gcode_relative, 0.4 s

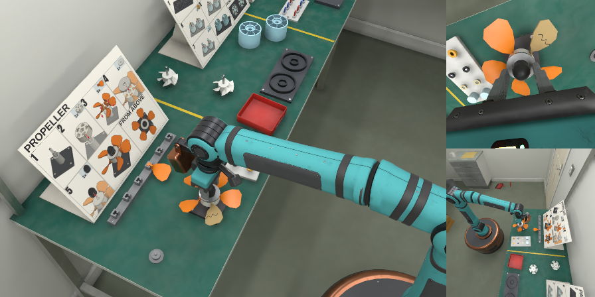R 699 -1 903, 0 0 -100, 0 100 0, 44. Camera 395 512 1920, 27 -52 -81, -87 -49 2

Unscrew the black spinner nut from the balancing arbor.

G91 G1 X0.4 Y1.1 Z-4.3 A0.0 B0.0 C0.0 S47.0
